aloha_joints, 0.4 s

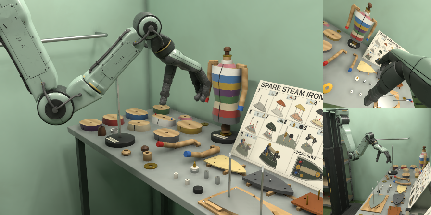R joints 16 14 121 9 -99 -11, 589 -89 274, 0 0 -100, 100 0 0, 105, tips 19 -13 148, 24 125 149, 5 98 146, -16 106 146. Torso joints 712. Base. Camera -5 -1203 598, 41 87 -27, 90 -43 -2
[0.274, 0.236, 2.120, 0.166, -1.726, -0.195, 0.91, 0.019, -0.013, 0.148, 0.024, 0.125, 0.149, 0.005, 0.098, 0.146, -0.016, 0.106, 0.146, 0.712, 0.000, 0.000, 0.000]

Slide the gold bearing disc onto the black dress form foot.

[0.274, 0.236, 2.120, 0.166, -1.726, -0.195, 0.70, 0.019, -0.013, 0.148, 0.020, 0.125, 0.148, 0.008, 0.053, 0.094, -0.014, 0.048, 0.081, 0.712, 0.000, 0.000, 0.000]
